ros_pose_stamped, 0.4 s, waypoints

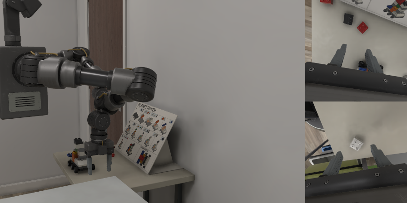R 299 -283 72, 0 0 -100, 100 -6 0, 71. L 475 51 125, 4 0 -100, -4 -100 0, 48. Base. Camera -252 -1456 571, 56 81 -16, 82 -57 1
right_pose: {position: {x: 0.2988, y: -0.2828, z: 0.0717}, orientation: {x: -0.729, y: -0.684, z: 0.001, w: 0.000}}
right_gripper: {position: 0.0708}
left_pose: {position: {x: 0.4749, y: 0.0506, z: 0.1254}, orientation: {x: -1.000, y: 0.019, z: -0.022, w: 0.001}}
left_gripper: {position: 0.0478}
base: {forward: 0.0000, left: 0.0000, turn_left: 0.000}

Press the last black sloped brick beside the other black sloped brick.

right_pose: {position: {x: 0.2988, y: -0.2831, z: 0.0715}, orientation: {x: -0.729, y: -0.684, z: 0.001, w: 0.000}}
left_pose: {position: {x: 0.5364, y: 0.0901, z: 0.0450}, orientation: {x: -0.999, y: 0.014, z: -0.036, w: 0.000}}
base: {forward: 0.0001, left: 0.0000, turn_left: 0.000}
